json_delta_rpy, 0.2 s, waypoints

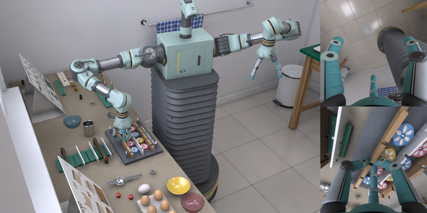R 280 -426 43, 1 -3 -100, -15 99 -3, 4, tips 0 -16 147, 7 4 144, -5 4 145. L 358 289 354, 0 0 -100, 34 -94 0, 142, tips 0 82 147, 71 -41 147, -71 -41 147. Base. Camera 1670 -656 1200, -79 24 -56, 30 95 -1

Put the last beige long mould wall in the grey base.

{"right": {"position": {"x": 0.3, "y": -0.7, "z": -2.0}, "rotation": {"roll": 0.1, "pitch": -0.1, "yaw": 0.2}, "grip": 0.04, "thumb": {"thumb_x": -1.0, "thumb_y": 23.9, "thumb_z": -13.9}, "index": {"index_x": -8.0, "index_y": -16.1, "index_z": -9.1}, "middle": {"middle_x": 9.8, "middle_y": -16.7, "middle_z": -10.9}}, "left": {"position": {"x": 0.3, "y": -0.1, "z": -0.1}, "rotation": {"roll": 0.0, "pitch": 0.1, "yaw": 0.0}}, "base": {"forward": 0.2, "left": 0.0, "turn_left": 0.0}}
